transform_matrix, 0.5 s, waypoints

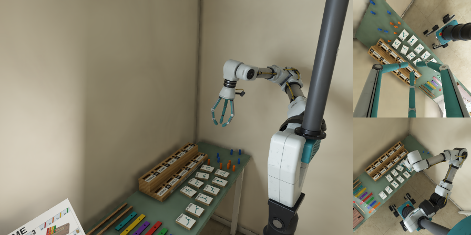R 416 -175 415, 14 4 -99, -40 92 -2, 27, tips 0 -20 199, 17 10 200, -17 10 200. Base. Camera -147 762 847, 64 -68 -35, -73 -68 0
matrix: -0.905 -0.400 0.145 0.416 -0.399 0.916 0.039 -0.175 -0.148 -0.022 -0.989 0.415; gripper: 0.027; thumb: 0.000 -0.020 0.199; index: 0.017 0.010 0.200; middle: -0.017 0.010 0.200
base: 0.000 0.000 0.000

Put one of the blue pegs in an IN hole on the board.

matrix: -0.841 -0.537 0.069 0.457 -0.537 0.843 0.022 -0.348 -0.070 -0.018 -0.997 0.284; thumb: 0.000 -0.020 0.200
